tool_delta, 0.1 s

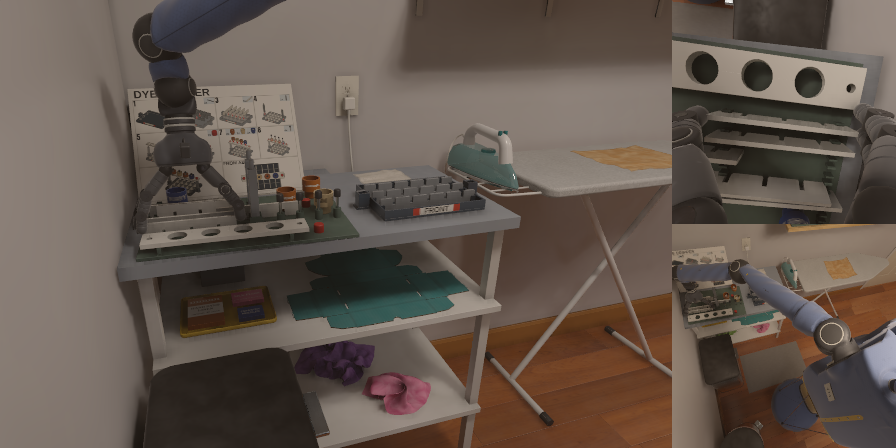R -300 360 869, 6 97 -24, -95 -2 -32, 152, tips 0 -101 170, 15 94 174, -15 103 170. Base. Camera 402, 0 39 92, 100 0 0

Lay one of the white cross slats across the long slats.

R500500500500500500500t500522510i500486507m500476511
